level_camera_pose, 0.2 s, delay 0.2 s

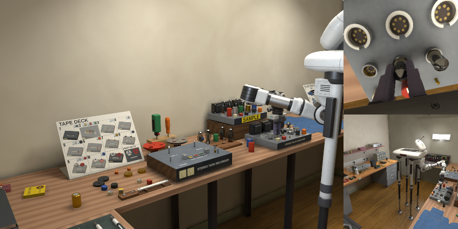R 638 527 1860, 0 100 0, 86 0 52, 18. Base. Camera 610, -1 21 98, 100 3 0
R660632715500600500586500552018 B500500500

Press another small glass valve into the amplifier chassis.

R660634715500600500585500552000
